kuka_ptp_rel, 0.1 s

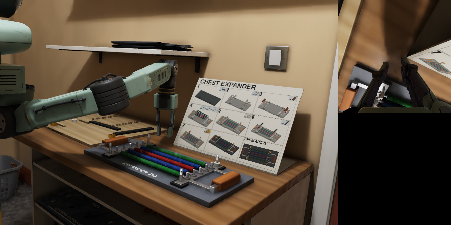R joints 73 106 -80 90 -73 99 -6, 705 -224 56, 0 0 -100, 45 -89 0, 32. Torso joints 558. Base. Camera -177 -998 354, 75 64 -19, 66 -75 5

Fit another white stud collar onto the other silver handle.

PTP_REL {A1 -2.75, A2 0.22, A3 -0.22, A4 -0.48, A5 0.12, A6 -0.19, A7 0.59}
